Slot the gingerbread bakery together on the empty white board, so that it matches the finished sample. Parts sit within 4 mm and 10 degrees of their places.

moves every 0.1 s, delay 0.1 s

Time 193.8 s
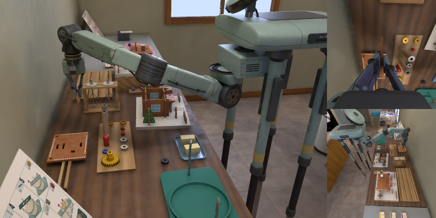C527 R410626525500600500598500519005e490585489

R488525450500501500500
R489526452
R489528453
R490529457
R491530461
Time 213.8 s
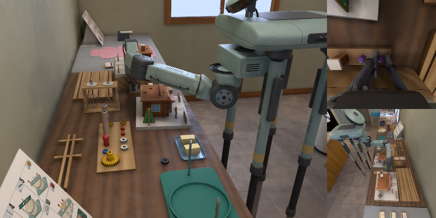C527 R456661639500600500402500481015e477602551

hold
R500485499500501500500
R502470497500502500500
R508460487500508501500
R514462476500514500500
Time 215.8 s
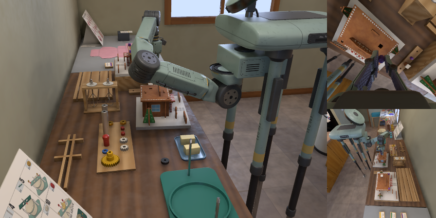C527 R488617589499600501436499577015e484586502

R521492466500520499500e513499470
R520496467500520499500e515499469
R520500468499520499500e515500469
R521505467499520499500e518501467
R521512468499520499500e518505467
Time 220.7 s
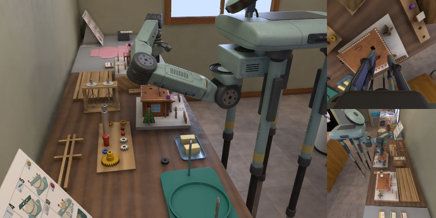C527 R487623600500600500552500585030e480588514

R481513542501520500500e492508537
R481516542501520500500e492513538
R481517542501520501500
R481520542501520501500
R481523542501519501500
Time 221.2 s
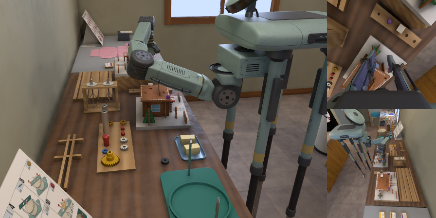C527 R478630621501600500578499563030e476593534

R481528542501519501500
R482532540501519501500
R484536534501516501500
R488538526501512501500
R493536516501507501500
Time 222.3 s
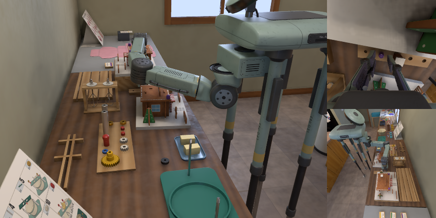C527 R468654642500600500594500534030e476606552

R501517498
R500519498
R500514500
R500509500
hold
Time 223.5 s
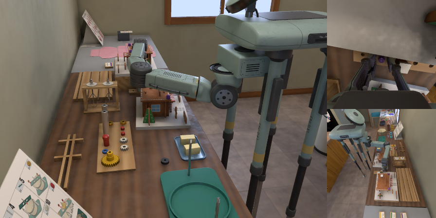C527 R469661641500600501594499535021e475610551

hold
hold
hold
hold
hold
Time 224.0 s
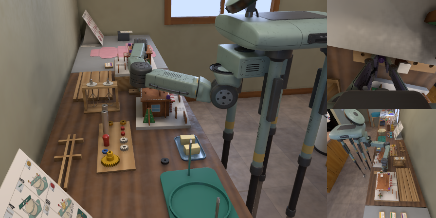C527 R469661641500600501594499535015e475610551

hold
R501485499500499500500
R502470498500498500500
R507459492500492500500
R512458484499486500500
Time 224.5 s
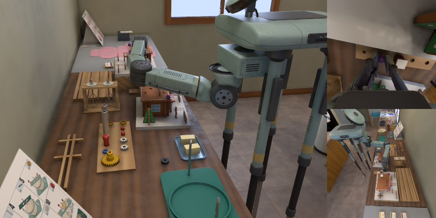C527 R469653640500600501593499537015e476605550

R516458479500482500500
R517461479500481500500
R517463478499480499500
R517465478499480499500
R517467478500481499500
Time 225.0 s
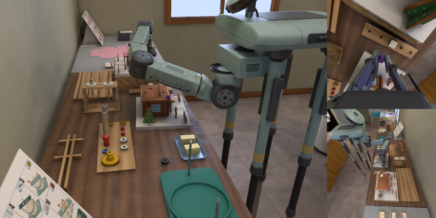C527 R477633630499600501576500565015e477593541

R517469478500481500500
R517471478499480500500
R518473478499480499500
R517476478500480499500
R517478478500480499500
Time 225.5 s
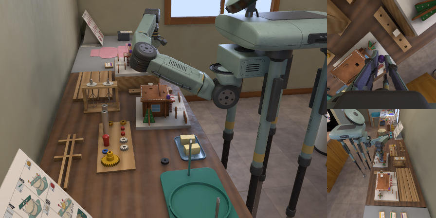C527 R487618619499600501550500587015e480583531

R517482478500480500500
R517486479499481500500
R517491479499481499500
R517497478500480499500
R517511479500481499500e503500478
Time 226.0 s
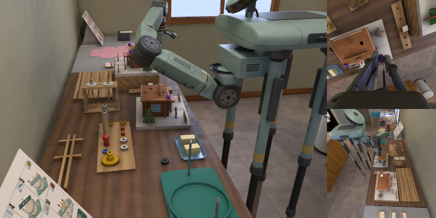C527 R496610608499600501516500599015e485575520

R516524480500482499500e495514482
R512536485500486499500e491521486
R507543490500491500500e491521489
R503540495e494516493
R502531498
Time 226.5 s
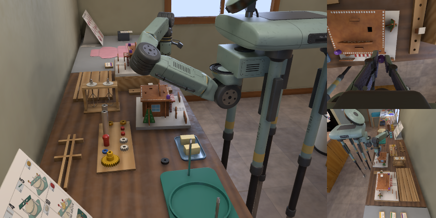C527 R502626600499600501491499600015e482584513

R501517500
R500506500
R500500500500500500500
hold
hold
R500502500
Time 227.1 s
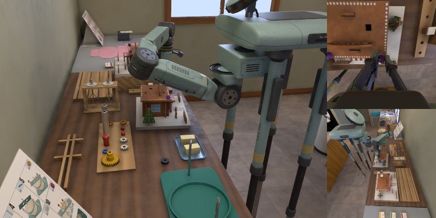C527 R502632599499600501491499600015e481585513

R500504500
R500506499500500499500
R500506499
R500506500
R500506500
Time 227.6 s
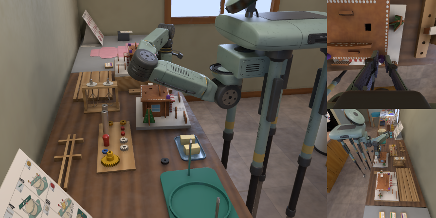C527 R502635599500600501491499600015e481587512

R500506500
R500506500
R500505500
hold
hold
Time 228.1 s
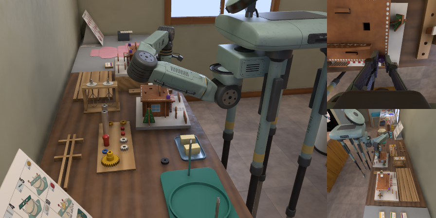C527 R502637599500600501491499600015e480588512

R500501500500500500515
hold
hold
hold
hold
hold
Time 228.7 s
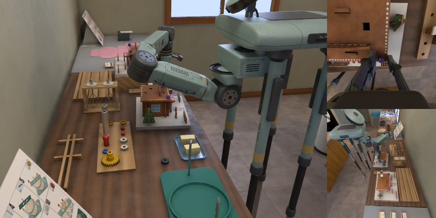C527 R502637599500600501491499600030e480588512

R500500500
R500488500
R500472500500501500500
R497463506500506500500
R494464513500512500500
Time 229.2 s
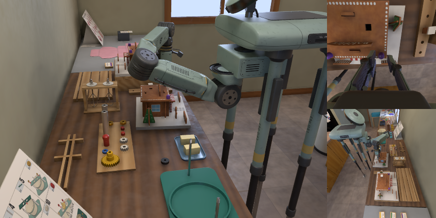C527 R502628600500600501494499600030e481584513

R491475519499517500500
R490484521500520500509
R490494521500520500500
R490498521500520500500
R490501522500521501500
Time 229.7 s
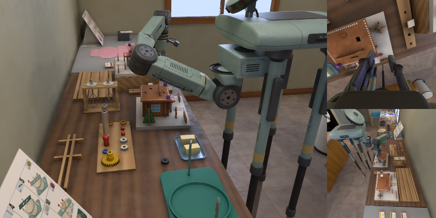C527 R497620610500600500528500596039e479585525

R490503521500521501500
R490505521500520501500
R490507521500520500500
R490508521501520500500
R489510521501520500500
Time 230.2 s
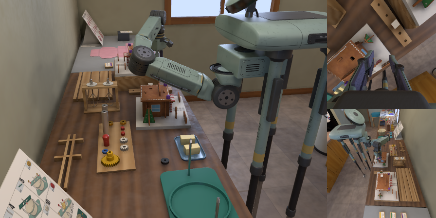C527 R491623621500600500560500580039e478590537

R490512521500520500500e501501515
R490513522500521500500e503496514
R490514522501521501500e502500515
R490516521501520501500
R490519521500520500500
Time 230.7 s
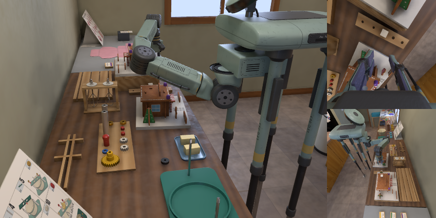C527 R486630632500600500585500553039e478592545

R490522521500520500500
R490528520501520500500
R490532519501519501500
R492533515501514501500
R496531510500509501500
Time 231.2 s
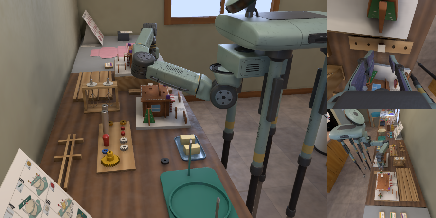C527 R481645642500600500598500522039e477601554

R498521504500504500500
hold
hold
hold
R501510500
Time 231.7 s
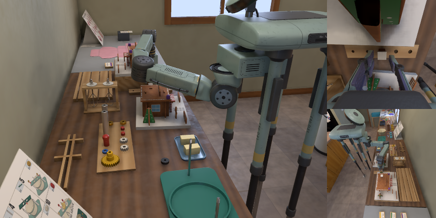C527 R481650643501600500598499518039e477604554

R502521500
R502525500
R501519500501500500500
R500511500
hold
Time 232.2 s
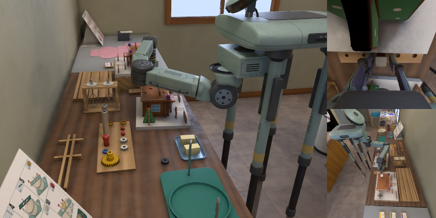C527 R481659643500600501598500518039e476609553

hold
R500499500500500500460
hold
R500500500
hold
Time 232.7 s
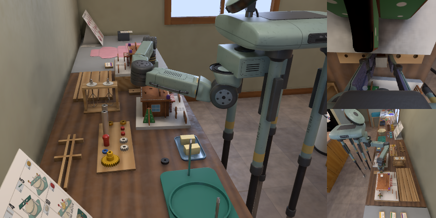C527 R481659643500600501598500518026e476609553

hold
hold
hold
hold
hold
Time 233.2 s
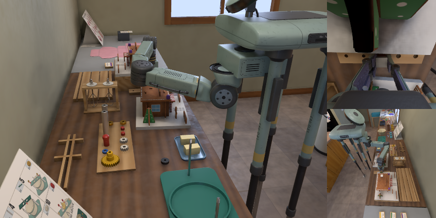C527 R481659643500600501598500518023e476609553

hold
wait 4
R500485500
R500469498500499500500
R501457492500494500500
R501455484500488500500
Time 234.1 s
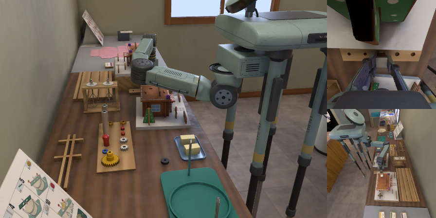C527 R481651643500600501598500519023e477604552

R501462478499483500500
R501472476499481500500
R501479475500480500500
R501482475500480500500
R501485474500480499500
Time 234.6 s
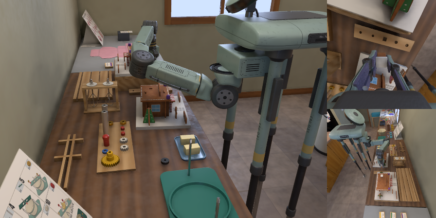C527 R482635631499600501587500549023e477595541

R501487475499480499500
R501489474499480499500
R501490474499480500500
R501491474500480500500
R501492475500480500500
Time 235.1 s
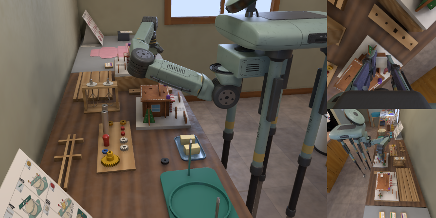C527 R482628618499600501564500577023e478590528

R501494475500480500500
R501494475499480500500
R502495474499480499500
R502496475500480499500
R501498474500480500500
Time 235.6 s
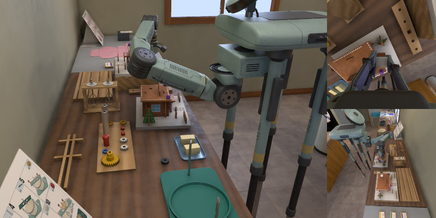C527 R483625605500600500533500595023e480586515

R501498474500480500500
R501500474500480500500
R501503476499481499500
R501510481499485499500
R501514488500491500500
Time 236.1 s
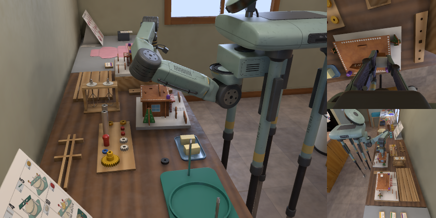C527 R484626592500600500498500600023e484584502

R500511494500495500500
R500504498
hold
hold
R500501500
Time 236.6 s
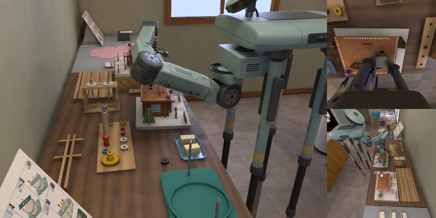C527 R484629589500600500491500600023e485585500

R500504500
R500506500
R500506500500499500500
R500506500
R500506500
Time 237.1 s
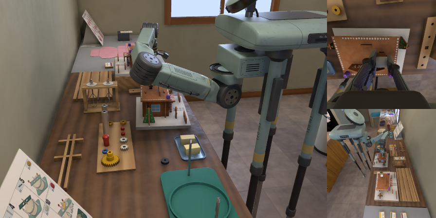C527 R484632589500600500491500600023e484586500

R500506499
R500505499
R500506499
R500506500
R500505500
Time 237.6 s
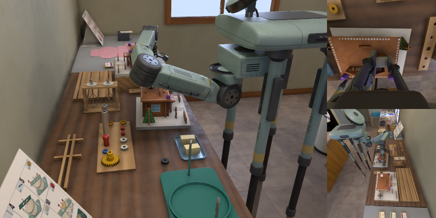C527 R484635589500600500491500600023e484587500

hold
hold
R500500500
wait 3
R500500500500500500520
hold
hold
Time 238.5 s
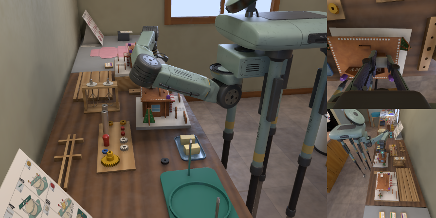C527 R484635589500600500490500600025e484587500

hold
hold
hold
R500498500
R500486500
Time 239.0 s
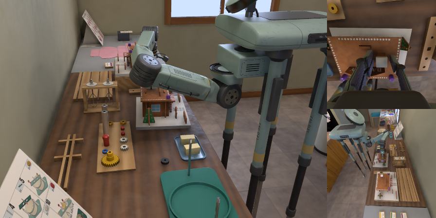C527 R484635589500600500490500600044e484587500

R501472499
R508461494
R517458487
R528466478
R537476472
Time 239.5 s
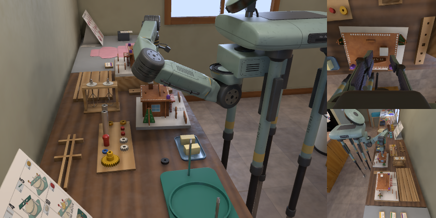C527 R489619586499600500490499600044e489580497

R540486469
R539492470
R533497474
R526499480
R515500489
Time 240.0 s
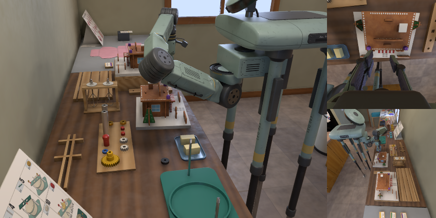C527 R508613571499600501491499600044e496579485

R506501496
hold
hold
hold
hold
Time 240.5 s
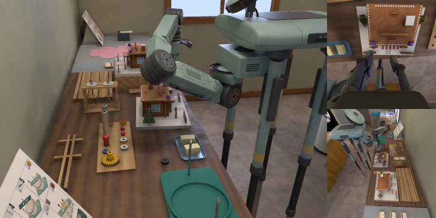C527 R510613570500600500491500600044e496579485

hold
hold
hold
hold
hold
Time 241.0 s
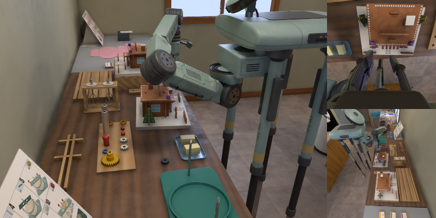C527 R510613570500600500491500600044e496579485

hold
hold
hold
hold
hold
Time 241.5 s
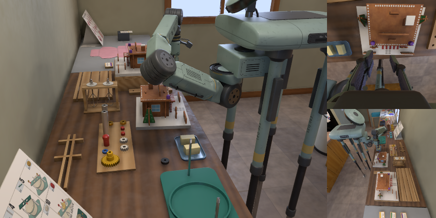C527 R510613570500600500491500600044e496579485

done
